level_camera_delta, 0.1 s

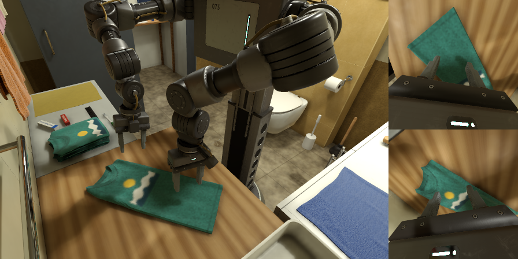R -214 527 574, -7 98 -21, 89 15 43, 62. L -16 527 416, -4 99 -14, -89 -10 -44, 62. Base. Camera 1513, 0 62 79, 100 0 0

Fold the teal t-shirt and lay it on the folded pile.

R514500495501513497500 L483500491503514497500 B500500500
